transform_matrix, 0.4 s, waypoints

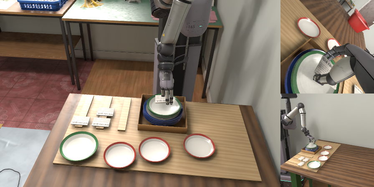R 426 -191 111, 2 10 -99, 96 -26 0, 47, tips 13 10 104, 20 69 105, 5 70 105, -8 34 52. Base. Camera 1228 -450 796, -77 13 -62, 16 99 1
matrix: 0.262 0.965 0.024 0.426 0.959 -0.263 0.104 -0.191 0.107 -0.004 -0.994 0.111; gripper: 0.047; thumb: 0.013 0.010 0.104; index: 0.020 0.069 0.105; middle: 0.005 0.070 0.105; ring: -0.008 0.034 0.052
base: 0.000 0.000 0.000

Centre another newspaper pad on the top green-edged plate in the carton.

matrix: 0.260 0.965 0.026 0.426 0.959 -0.261 0.106 -0.190 0.109 -0.003 -0.994 0.094; gripper: 0.032; thumb: 0.013 0.014 0.104; index: 0.019 0.067 0.105; middle: 0.005 0.069 0.105; ring: -0.009 0.034 0.053
